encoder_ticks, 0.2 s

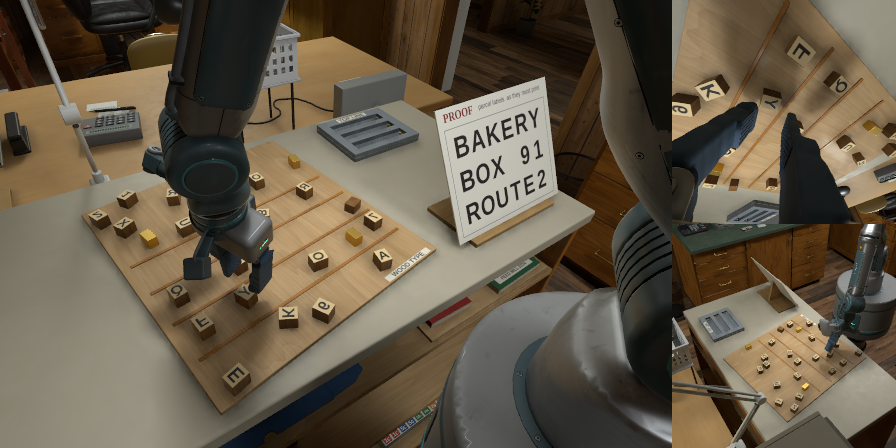R joints -22 30 127 -45 19 139, 483 116 74, 24 -16 -96, 94 27 19, 34. Torso joints 222. Base. Camera 105 313 514, 51 -55 -66, -72 -70 3
1802,2385,3492,1533,2267,3631,34,222,0,0,2048

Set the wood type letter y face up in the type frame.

1807,2394,3499,1477,2245,3696,34,222,0,0,2048
